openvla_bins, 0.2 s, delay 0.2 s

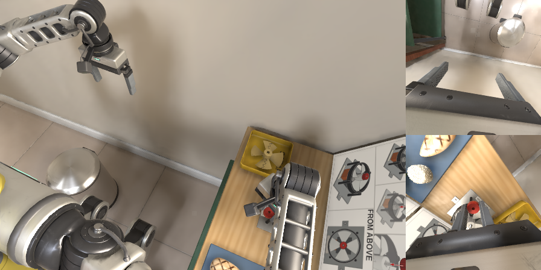R 172 199 632, -3 54 84, -58 -69 42, 27. L -257 -151 713, -2 54 84, -91 -36 21, 110. Base. Camera 749, 2 -54 -84

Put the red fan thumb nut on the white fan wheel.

149 123 134 127 123 122 0 128 128 128 128 128 128 255 128 128 128
